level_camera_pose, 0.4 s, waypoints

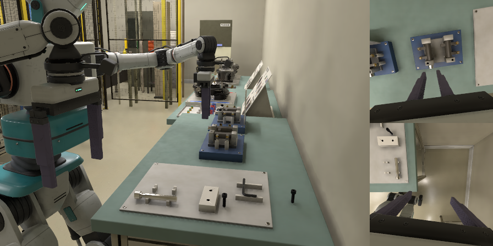R -213 254 575, 0 100 0, -35 0 -94, 128. L 81 306 1177, 1 100 0, -20 1 -98, 34. Base. Camera 1282, 0 28 96, 100 0 0
R447563394500600500465500406128 L520577544501600500480501402034 B500500500

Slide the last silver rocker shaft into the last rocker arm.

R447564394 L520577544500600500480500402034 B500500479
